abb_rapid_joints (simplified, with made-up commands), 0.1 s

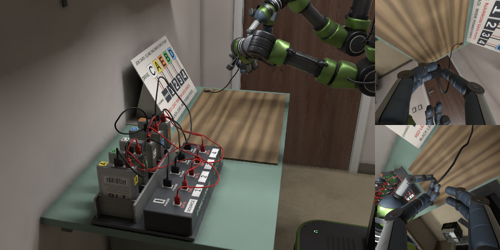R joints -25 0 131 25 -74 155, 470 29 314, 27 27 -92, -52 -77 -38, 31, tips 0 -25 145, 12 23 146, -12 24 146. L joints 3 -4 114 61 -65 157, 506 61 245, 8 -70 -71, 83 -34 43, 12, tips 0 16 145, 12 -9 147, -12 -18 147. Torso joints 777. Base. Camera 324 1493 690, 24 -87 -43, -97 -26 -2
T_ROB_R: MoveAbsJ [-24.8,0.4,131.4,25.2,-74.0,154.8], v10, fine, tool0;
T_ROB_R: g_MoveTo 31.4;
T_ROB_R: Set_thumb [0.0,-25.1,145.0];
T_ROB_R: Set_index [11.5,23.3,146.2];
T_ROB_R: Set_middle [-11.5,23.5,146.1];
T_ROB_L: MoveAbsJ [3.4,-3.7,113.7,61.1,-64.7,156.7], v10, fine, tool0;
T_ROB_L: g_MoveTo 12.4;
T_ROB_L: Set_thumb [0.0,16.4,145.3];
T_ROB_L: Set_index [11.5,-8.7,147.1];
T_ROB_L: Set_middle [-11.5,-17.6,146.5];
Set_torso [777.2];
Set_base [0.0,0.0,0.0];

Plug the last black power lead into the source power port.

T_ROB_R: g_MoveTo 31.9;
T_ROB_R: Set_thumb [0.0,-25.4,145.1];
T_ROB_R: Set_index [11.5,23.6,146.3];
T_ROB_R: Set_middle [-11.5,23.3,146.0];
T_ROB_L: MoveAbsJ [3.3,-4.9,114.4,64.5,-63.6,156.8], v150, fine, tool0;
T_ROB_L: g_MoveTo 0.0;
T_ROB_L: Set_thumb [0.0,11.6,143.7];
T_ROB_L: Set_index [11.5,-8.6,147.2];
T_ROB_L: Set_middle [-11.5,-9.3,144.0];
Set_base [0.0,0.2,0.0];
